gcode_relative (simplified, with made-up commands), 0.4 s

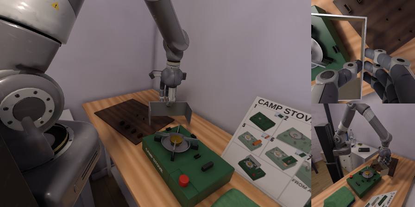R 509 -286 179, 7 2 -100, 98 18 7, 0, tips 0 -12 175, 30 9 178, 0 9 177, -30 9 178. Base. Camera -157 -255 508, 89 4 -46, 8 -100 5

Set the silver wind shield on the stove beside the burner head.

G91 G1 X-38.3 Y-38.3 Z19.0 A-0.2 B-0.1 C-16.6 S0.0
